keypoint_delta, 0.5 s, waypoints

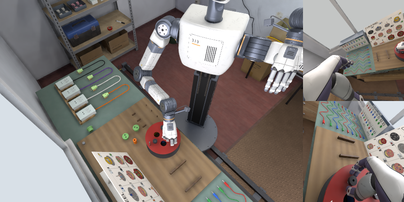R 48 1076 501, -1 100 1, 6 1 -100, 32, tips 14 23 124, 24 70 125, 7 70 125, -10 41 62, -21 39 57. L 421 609 523, 0 100 0, 46 0 89, 96, tips 15 12 123, 21 -106 124, 4 -106 125, -13 -107 122, -28 -104 102. Base. Camera 1177, -5 81 58, 100 7 0

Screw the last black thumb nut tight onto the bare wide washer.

R499499500457500470545500530t500499500i500500500m500501500r500500503l500500502 L501500499 B500500500
